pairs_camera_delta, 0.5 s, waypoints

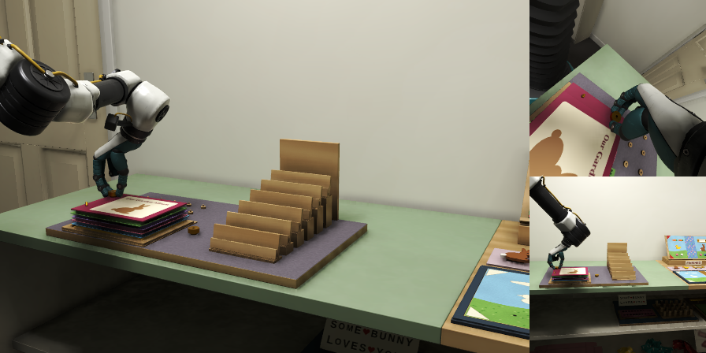R -339 32 1308, 2 97 22, -90 -8 44, 16, tips 15 32 124, 23 61 125, 6 63 125, -10 40 62, -21 40 57. Base. Camera 400, -1 -97 -23

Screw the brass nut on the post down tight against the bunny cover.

position x=-1 y=+1 z=-2 rotation rx=+0.9 ry=+50.8 rz=+11.8 grip=-15 thumb thumb_x=+1 thumb_y=+7 thumb_z=-2 index index_x=-1 index_y=-5 index_z=-2 middle middle_x=+0 middle_y=-5 middle_z=-1 ring ring_x=+0 ring_y=+1 ring_z=-4 little little_x=+0 little_y=+1 little_z=-4 | base forward=+0 left=+0 turn_left=+0.0
